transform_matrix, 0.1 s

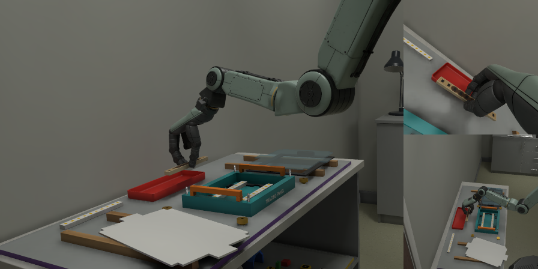R 608 -373 100, -1 1 -100, 94 -35 -1, 13, tips 19 40 149, 30 72 150, 8 73 150, -14 51 67. Base. Camera 270 879 370, 22 -96 -15, -97 -22 -6
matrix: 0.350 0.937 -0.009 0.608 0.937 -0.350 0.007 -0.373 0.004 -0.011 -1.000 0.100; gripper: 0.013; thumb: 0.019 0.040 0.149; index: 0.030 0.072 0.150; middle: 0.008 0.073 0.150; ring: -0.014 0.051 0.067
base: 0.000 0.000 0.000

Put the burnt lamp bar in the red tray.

matrix: 0.352 0.936 0.001 0.650 0.936 -0.352 0.001 -0.389 0.001 0.001 -1.000 0.096; gripper: 0.000; thumb: 0.021 0.057 0.144; index: 0.029 0.065 0.147; middle: 0.007 0.066 0.147
